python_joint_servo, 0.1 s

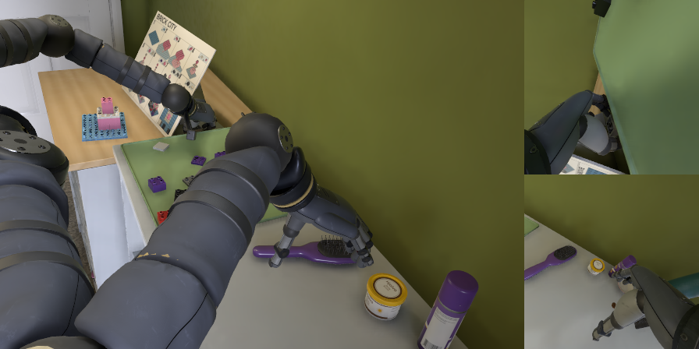R joints 67 109 -56 135 -108 73 -119, 370 -450 1051, 0 0 -100, 88 -48 0, 96, tips 15 -12 123, 21 106 124, 4 106 125, -13 107 122, -28 104 102. L joints 84 27 -116 68 36 -53 49, 715 269 822, 15 57 -81, -97 25 0, 46, tips 15 -16 125, 24 -77 125, 7 -77 125, -10 -40 66, -21 -39 59. Torso joints 676. Base. Camera -37 -701 1492, 62 56 -56, 71 -70 9
right.servo_j([1.168, 1.908, -0.979, 2.352, -1.882, 1.275, -2.085])
right.gripper.move(0.096)
right.move_thumb(0.015, -0.012, 0.123)
right.move_index(0.021, 0.106, 0.124)
right.move_middle(0.004, 0.106, 0.125)
right.move_ring(-0.013, 0.107, 0.122)
right.move_little(-0.028, 0.104, 0.102)
left.servo_j([1.467, 0.475, -2.031, 1.194, 0.634, -0.923, 0.855])
left.gripper.move(0.046)
left.move_thumb(0.015, -0.016, 0.125)
left.move_index(0.024, -0.077, 0.125)
left.move_middle(0.007, -0.077, 0.125)
left.move_ring(-0.010, -0.040, 0.066)
left.move_little(-0.021, -0.039, 0.059)
torso.move(0.676)
base.move(0.000, 0.000, 0.000)

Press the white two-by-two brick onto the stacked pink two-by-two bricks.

left.servo_j([1.467, 0.475, -2.031, 1.195, 0.634, -0.924, 0.855])
left.gripper.move(0.036)
left.move_thumb(0.015, -0.022, 0.125)
left.move_index(0.024, -0.073, 0.125)
left.move_middle(0.007, -0.072, 0.125)
left.move_little(-0.022, -0.039, 0.059)
